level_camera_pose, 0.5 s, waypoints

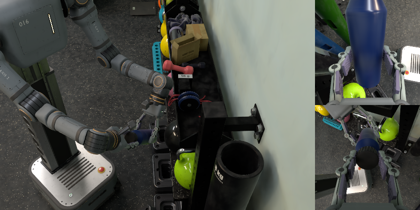R -102 936 734, 38 70 60, 51 38 -77, 43. L -56 1016 807, -34 71 -62, -86 4 52, 60. Camera 1930, 0 72 70, 100 0 0
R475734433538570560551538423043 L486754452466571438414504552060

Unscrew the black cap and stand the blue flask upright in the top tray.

R474734433537571560587451503034 L486754452450570449422490562050
